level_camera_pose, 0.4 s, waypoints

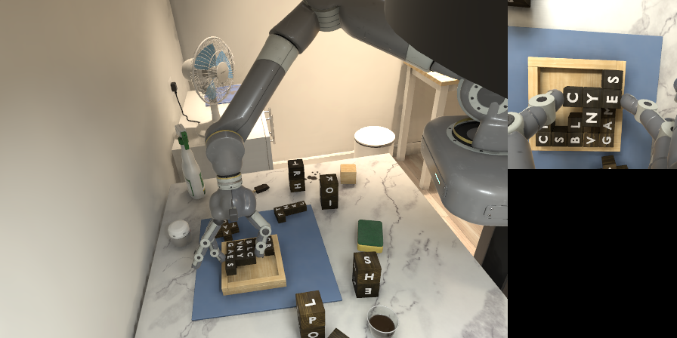R -113 632 602, 0 95 -31, -100 -2 -7, 72, tips 0 -49 176, 30 106 171, 0 46 178, -30 108 170. Camera 721, -7 54 84, 99 12 0
R472658401500595469400498493072t500500500i500500500m500500500r500500500

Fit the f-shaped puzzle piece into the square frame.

R472662401501595468400499493057t500504499m500494499r500506495
